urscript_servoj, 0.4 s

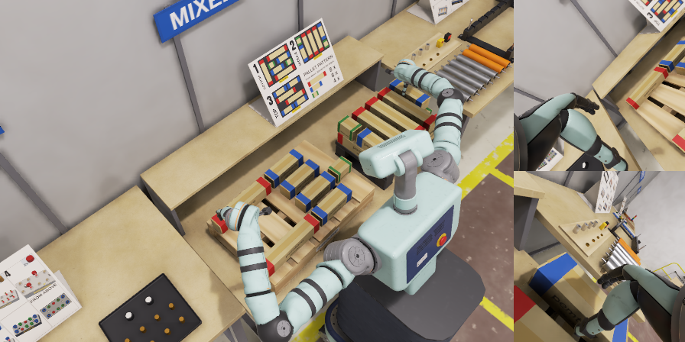R joints 77 85 -86 55 95 -82 113, 511 -699 233, 1 0 -100, -4 -100 0, 70, tips 13 -2 104, 17 81 106, 4 80 106. L joints 137 122 -90 122 131 -101 61, 396 398 496, 0 0 -100, -100 0 0, 81, tips 13 10 103, 18 -89 104, 3 -90 105. Torso joints 179. Base. Camera -234 722 1674, 50 -35 -80, -67 -74 -9
servoj([1.3517, 1.4886, -1.4956, 0.9619, 1.6616, -1.4233, 1.9662]) # right
rq_move(32) # right
set_thumb([0.013, -0.002, 0.104]) # right
set_index([0.017, 0.081, 0.106]) # right
set_middle([0.004, 0.080, 0.106]) # right
servoj([2.3841, 2.1251, -1.5658, 2.1256, 2.2823, -1.7566, 1.0563]) # left
rq_move(0) # left
set_thumb([0.013, 0.010, 0.103]) # left
set_index([0.018, -0.089, 0.104]) # left
set_middle([0.003, -0.090, 0.105]) # left
set_torso([0.179])
set_base([0.000, 0.000, 0.0000])

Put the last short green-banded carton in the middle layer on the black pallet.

servoj([1.4420, 1.6598, -1.5243, 1.4217, 1.6099, -1.4842, 2.0944]) # right
rq_move(48) # right
set_thumb([0.013, 0.000, 0.104]) # right
set_index([0.017, 0.078, 0.106]) # right
set_middle([0.004, 0.078, 0.106]) # right
servoj([2.3808, 2.1245, -1.5720, 2.1274, 2.2751, -1.7476, 1.0531]) # left
set_torso([0.181])
